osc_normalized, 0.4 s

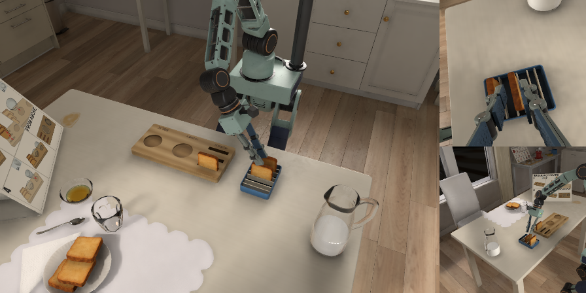R 505 177 872, 1 54 -84, 100 -1 0, 24. Base. Camera 1265 389 1646, -66 -30 -68, -41 91 -1

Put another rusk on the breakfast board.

[-0.002, -0.006, -0.176, 0.000, 0.000, 0.000, 0.65, 0.000, 0.000, 0.000]
